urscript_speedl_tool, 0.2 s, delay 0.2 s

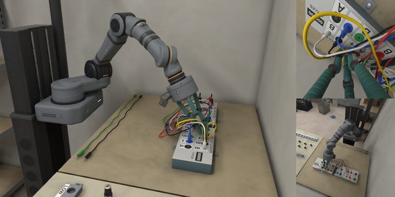R 202 446 839, 47 85 -24, -76 53 37, 15. Base. Camera 1340, 0 36 93, 100 -1 0

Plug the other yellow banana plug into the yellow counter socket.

speedl(in_tool([-0.001, -0.009, -0.019, 0.00, 0.00, 0.00]), a=5)
rq_move(255)
set_base([0.000, 0.000, 0.00])
